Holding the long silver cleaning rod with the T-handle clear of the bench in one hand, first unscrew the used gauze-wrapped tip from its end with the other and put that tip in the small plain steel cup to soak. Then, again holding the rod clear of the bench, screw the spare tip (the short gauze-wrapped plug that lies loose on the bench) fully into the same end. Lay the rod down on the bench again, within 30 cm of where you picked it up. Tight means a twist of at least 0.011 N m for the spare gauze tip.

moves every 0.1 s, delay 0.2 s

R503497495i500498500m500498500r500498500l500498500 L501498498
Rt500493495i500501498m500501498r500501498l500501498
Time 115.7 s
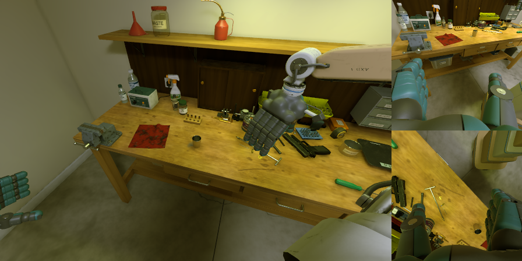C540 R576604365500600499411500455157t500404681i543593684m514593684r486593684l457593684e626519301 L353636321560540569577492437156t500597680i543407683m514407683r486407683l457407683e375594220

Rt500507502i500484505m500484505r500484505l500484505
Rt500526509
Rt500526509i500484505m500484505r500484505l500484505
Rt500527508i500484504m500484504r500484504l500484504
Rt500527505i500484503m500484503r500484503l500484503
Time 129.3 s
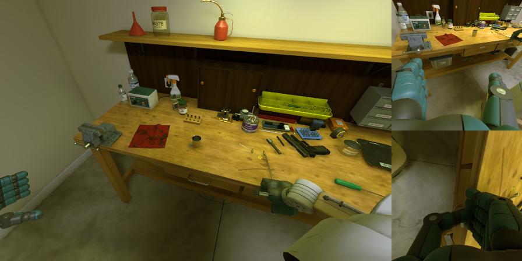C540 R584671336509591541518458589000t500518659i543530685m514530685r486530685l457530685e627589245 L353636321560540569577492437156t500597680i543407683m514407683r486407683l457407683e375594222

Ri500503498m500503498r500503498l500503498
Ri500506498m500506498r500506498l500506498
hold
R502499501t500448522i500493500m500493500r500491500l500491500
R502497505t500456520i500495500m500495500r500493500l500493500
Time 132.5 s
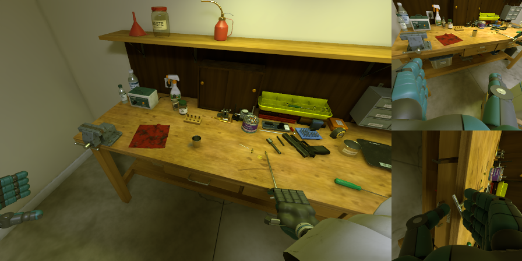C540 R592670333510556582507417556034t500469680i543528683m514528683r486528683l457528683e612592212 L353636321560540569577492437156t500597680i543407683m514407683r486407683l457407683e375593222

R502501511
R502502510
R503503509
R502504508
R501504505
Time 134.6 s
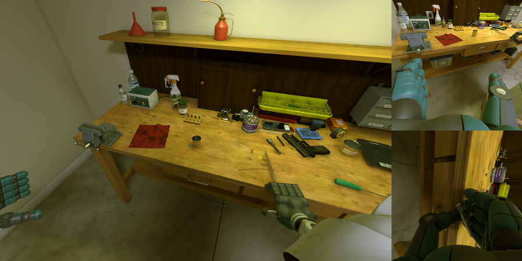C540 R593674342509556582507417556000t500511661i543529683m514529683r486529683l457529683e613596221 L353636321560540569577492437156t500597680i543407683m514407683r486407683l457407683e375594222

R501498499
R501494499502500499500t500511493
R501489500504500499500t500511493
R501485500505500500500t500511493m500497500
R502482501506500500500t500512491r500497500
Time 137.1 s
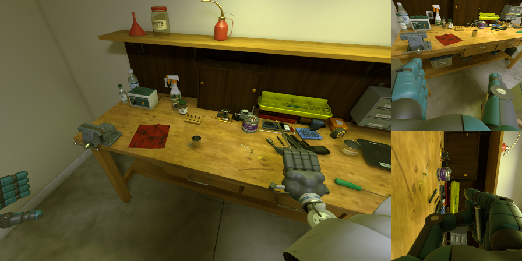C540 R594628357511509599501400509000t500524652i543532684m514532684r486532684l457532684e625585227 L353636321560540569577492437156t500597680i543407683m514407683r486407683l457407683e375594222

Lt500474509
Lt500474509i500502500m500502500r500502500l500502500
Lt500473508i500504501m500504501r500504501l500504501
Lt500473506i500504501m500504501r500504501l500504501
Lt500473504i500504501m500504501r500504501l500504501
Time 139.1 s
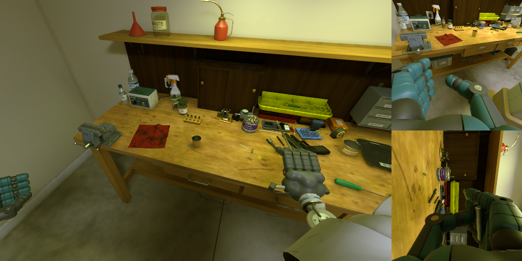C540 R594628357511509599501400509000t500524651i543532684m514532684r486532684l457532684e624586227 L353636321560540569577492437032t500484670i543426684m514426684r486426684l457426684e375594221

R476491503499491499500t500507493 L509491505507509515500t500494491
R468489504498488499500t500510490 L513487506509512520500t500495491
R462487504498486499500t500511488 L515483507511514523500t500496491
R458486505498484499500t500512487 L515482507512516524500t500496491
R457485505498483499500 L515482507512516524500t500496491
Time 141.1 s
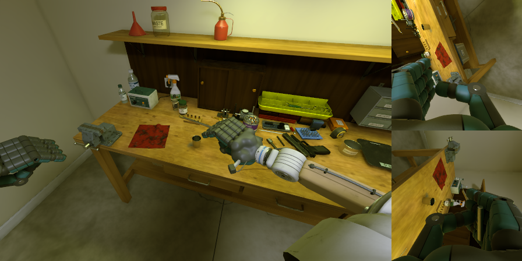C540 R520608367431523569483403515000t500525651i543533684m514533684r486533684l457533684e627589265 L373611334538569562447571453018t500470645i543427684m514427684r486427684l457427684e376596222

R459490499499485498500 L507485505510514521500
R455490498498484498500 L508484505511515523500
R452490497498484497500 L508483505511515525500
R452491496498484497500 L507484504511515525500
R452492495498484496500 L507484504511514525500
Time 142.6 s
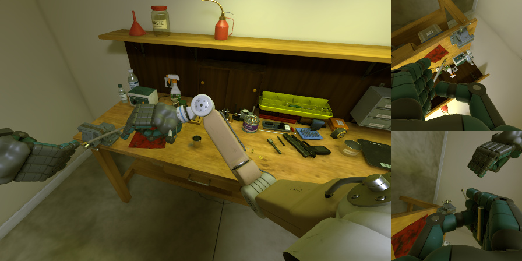C540 R443599363409540493460408495000t500526651i543533684m514533684r486533684l457533684e551613309 L385586340497550586423444530018t500470645i543427684m514427684r486427684l457427684e389607221

R458494496499488496500 L507489495505504517500
R465494497500490497500 L505494497503502509500
R474495497500492498500
R487497497
R499498498500499500500
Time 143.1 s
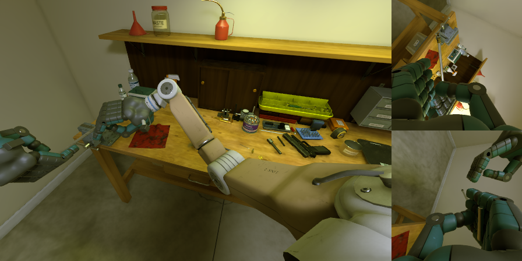C540 R421596361416546471457411486000t500526651i543533684m514533684r486533684l457533684e526599320 L388581338490539591448420529018t500470645i543427684m514427684r486427684l457427684e397613218

hold
hold
L501498499
hold
L500500503
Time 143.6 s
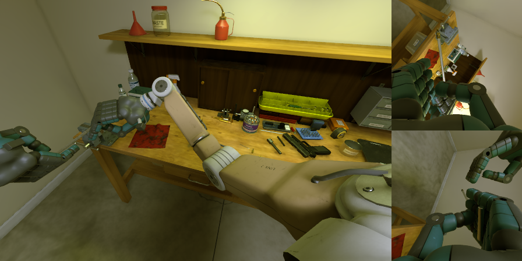C540 R419596361417546469457411485000t500526651i543533684m514533684r486533684l457533684e522596321 L388581338490539591447420528018t500470645i543427684m514427684r486427684l457427684e397614218

L500503510501501499500
L499506517
R502498500 L497508521501500498500
L497508524501500498500
L497509525501500498500
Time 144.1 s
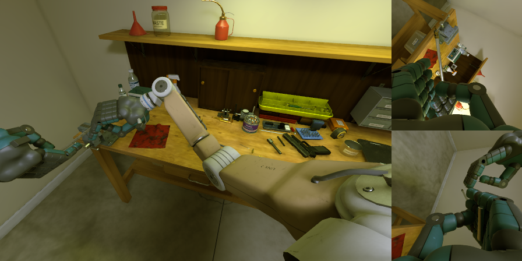C540 R419596361417546469456411485000t500526651i543533684m514533684r486533684l457533684e522596321 L387584343491538592446421528018t500470645i543427684m514427684r486427684l457427684e399614221

L498509523
L499507518
L501505514
L502504511
L502505509
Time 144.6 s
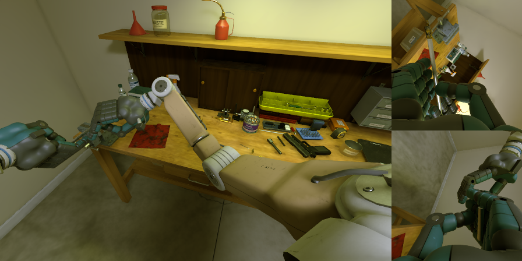C540 R419597359417546469456411485000t500526651i543533684m514533684r486533684l457533684e523597319 L385590354493538592444422528018t500470645i543427684m514427684r486427684l457427684e405616228

L503505508
L503504505
hold
hold
hold
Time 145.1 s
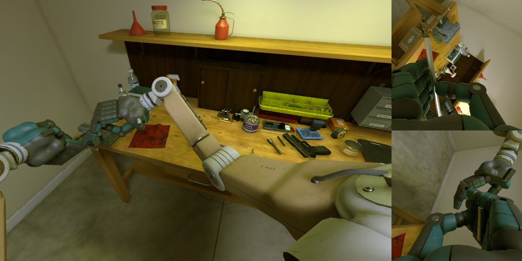C540 R419597359417546469456411485000t500526651i543533684m514533684r486533684l457533684e522597319 L386593359493538592444422527018t500470645i543427684m514427684r486427684l457427684e408616232

L503500498
L504502498
hold
Lt500500499
hold
L501499499t500499498
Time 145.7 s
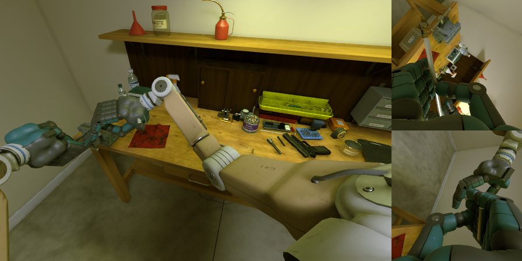C540 R419597359417546469456411485000t500526650i543533684m514533684r486533684l457533684e522597319 L387594358493538592444422528018t500470644i543427684m514427684r486427684l457427684e409617231

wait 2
Li500512501m500512501r500512501l500512501
Lt500499500
Lt500499501i500512501m500512501r500512501l500512501
Li500512501m500512501r500512501l500512501
Lt500500501i500512500m500512500r500512500l500512500
Lt500500501i500512500m500512500r500512500l500512500
Lt500501501i500512500m500512500r500512500l500512500
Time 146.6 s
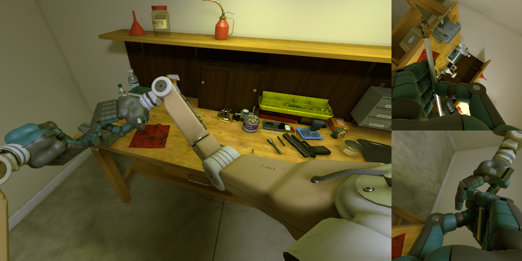C540 R419597359417546469456411485000t500526650i543533684m514533684r486533684l457533684e522597319 L387594358493538592444422528005t500470644i543439685m514439685r486439685l457439685e409617231

Li500512499m500512499r500512499l500512499
Lt500500499i500512499m500512499r500512499l500512499
Lt500498498i500512499m500512499r500512499l500512499
Lt500496497i500512499m500512499r500512499l500512499
Lt500494496i500512499m500512499r500512499l500512499
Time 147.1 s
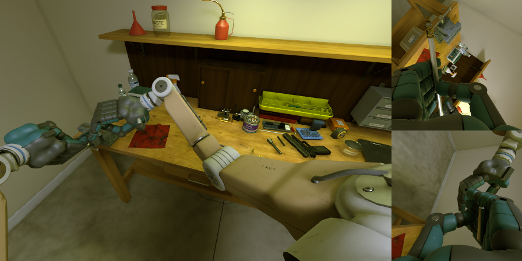C540 R419597359417546469457411485000t500526650i543533684m514533684r486533684l457533684e523597319 L387594358493538592444422528000t500472646i543452685m514452685r486452685l457452685e409617231

Rt500493508i500499500m500499500r500499500l500499500
Rt500484515i500501500m500501500r500501500l500501500
Rt500484515i500499500m500499500r500499500l500499500
Rt500483515r500500499 Lt500496498
Rt500481513i500501500m500501500r500501500l500501500 Lt500494497
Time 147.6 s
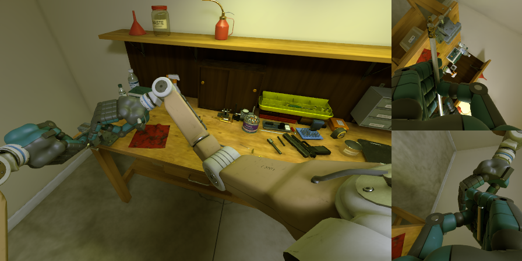C540 R419597359417546469457411485000t500523654i543533684m514533684r486533684l457533684e523597319 L387594358493538592444422528000t500473646i543454685m514454685r486454685l457454685e409617231

Rt500480512i500501500m500501500r500501500l500501500 Lt500493497
Rt500480511 Lt500493498
Rt500479510 Lt500493499
Rt500478509 Lt500493500i500509499m500509499r500509499l500509499
Rt500478508
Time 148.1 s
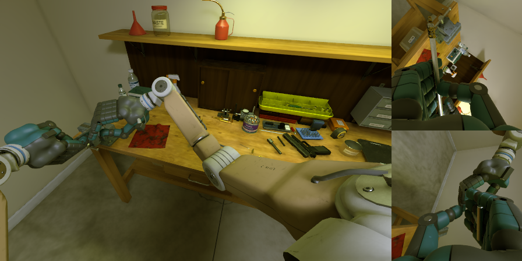C540 R419597359417546469456411485009t500498673i543532684m514532684r486532684l457532684e522597319 L387594358493538592444422528000t500473646i543454685m514454685r486454685l457454685e409617231

Rt500479505
Rt500481503
Rt500483501
R501498498500500501500t500483500
R500498497498500504500t500483500
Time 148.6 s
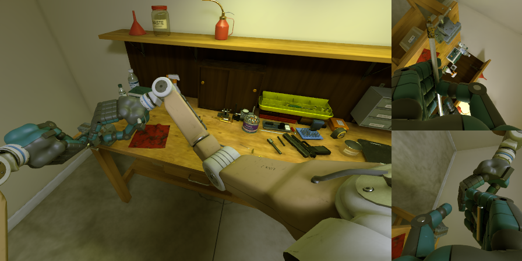C540 R419597359417546469456411485035t500471683i543532684m514532684r486532684l457532684e523597319 L387594358493538592444422528000t500471647i543452685m514452685r486452685l457452685e409617231

R498497497497500508500t500483499
R497496497496500511500t500483498
R496496496496500512500t500484498
R495495496495499513500t500485497
R495497496495500514500t500489498
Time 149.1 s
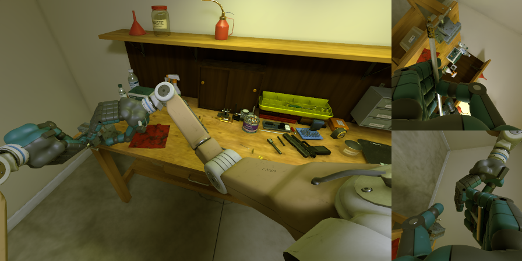C540 R418597359412536468465407489056t500450683i543532684m514532684r486532684l457532684e524599317 L387594358493538592444422528000t500471647i543452685m514452685r486452685l457452685e409617231

R496496496495500515500
R496495496495500515500
R496495497494501514500
R496495497494501514500
R496494497495500514500
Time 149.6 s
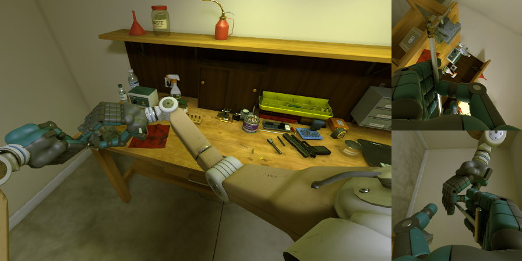C540 R414595357407512465488401497071t500436680i543533684m514533684r486533684l457533684e525603314 L387594358493538592444422528000t500471647i543452685m514452685r486452685l457452685e409617231

R497494497496500512500t500499500
R499495498497500508500
hold
hold
hold
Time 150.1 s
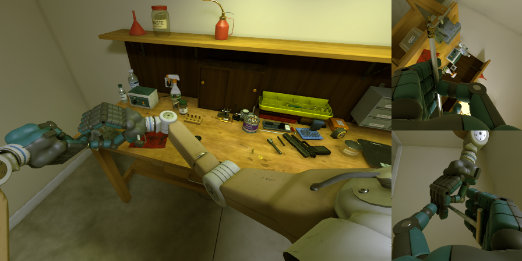C540 R412592356407485466514401506072t500435680i543533684m514533684r486533684l457533684e522604311 L387594358493538592444422527000t500471647i543452685m514452685r486452685l457452685e410617231

hold
hold
R502497498
R503497498
hold
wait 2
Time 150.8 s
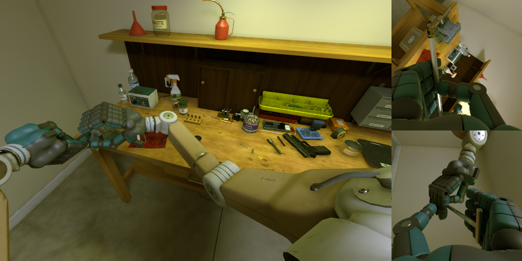C540 R412592356407485466514401507072t500435680i543533684m514533684r486533684l457533684e523604311 L387594358493538592444422527000t500471647i543452685m514452685r486452685l457452685e410617231

R507493500t500506500i500502500m500502500r500502500l500502500
R513487502t500511500
R521484505t500512500
R527483507t500512500
R531481508t500512500
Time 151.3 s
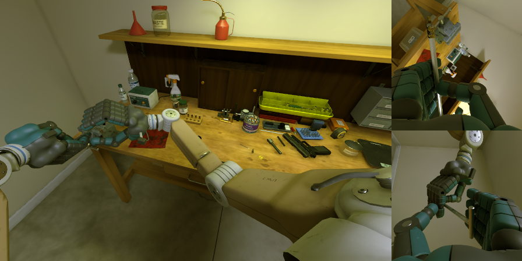C540 R414589357407485466514401506070t500438680i543534684m514534684r486534684l457534684e525605311 L387594358493538592444422527000t500471647i543452685m514452685r486452685l457452685e410617231

R532479509t500512500
R532480509t500512500
R528483508t500507500 L502499499501500499500
R518493504t500504499i500498499m500498499r500498499l500498499 L502500499501497492500
R510504501t500502500i500500499m500500499r500500499l500500499 L502502498501493485500
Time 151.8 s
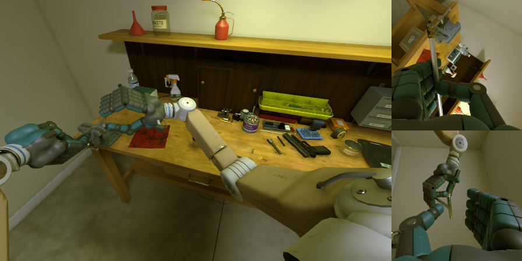C540 R430580362407485466513401506056t500454680i543535684m514535684r486535684l457535684e536605315 L386594358493538592444422527000t500471647i543452685m514452685r486452685l457452685e409617231

R506511500498501500500t500505500 L503503498501490479500
R506513499497501499500t500502500i500501500m500501500r500501500l500501500 L505505498501488474500
R507512497494502498500t500508499i500497500m500497500r500497500l500497500 L505505498502487471500
R507511496491503496500t500502500i500500501m500500501r500500501l500500501 L505505498502486470500
R506510495489503495500t500504499i500499500m500499500r500499500l500499500 L505505497502486470500
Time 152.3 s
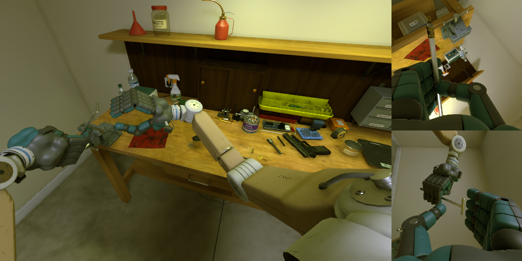C540 R436583364407485468513401510050t500459680i543534683m514534683r486534683l457534683e541607315 L388597358492539592416448514000t500471647i543452685m514452685r486452685l457452685e412618231

R505508495488503496500t500500501i500502500m500502500r500502500l500502500 L505506497502486470500
R505508496489503496500 L504507498502486470500
R505508495489503495500 L504506498501487470500
R504508495488503495500 L505506498501487470500
R504508495489503495500 L505505498502486470500
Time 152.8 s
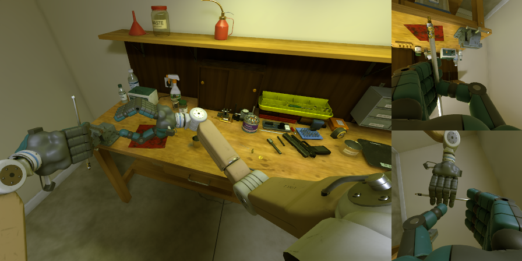C540 R439589362404487477506405530047t500462680i543535683m514535683r486535683l457535683e545613308 L390601358491541591401503488000t500471647i543452685m514452685r486452685l457452685e417620231

R505507495489503496500 L504506497502486470500
R506507495489504496500 L504505497502486470500
R505508495489504495500 L505506497502487470500
R505507495489503495500 L505506498502487470500
R505507495489503496500 L504506498502486470500
